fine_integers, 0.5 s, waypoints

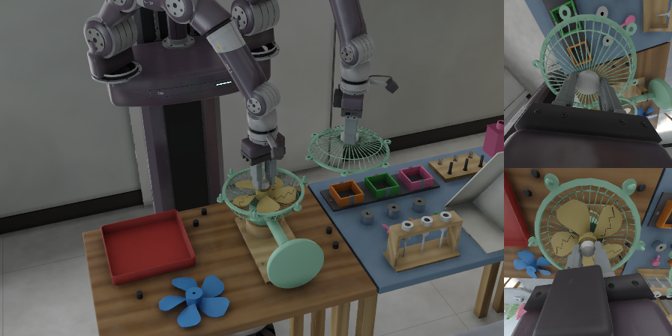R 406 94 895, 0 0 -100, -23 97 0, 26. L 385 329 966, -1 -1 -100, 87 -49 0, 42. Base. Camera 1607 -294 1792, -79 24 -56, 30 95 -3
40597,9360,89479,3711,-31147,42,2641,38479,32881,96646,27134,15815,-138,4162,0,0,0

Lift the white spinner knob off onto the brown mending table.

40549,9435,89757,6127,-30748,64,3,38430,32867,96685,27132,15814,-135,3164,-8,11,1
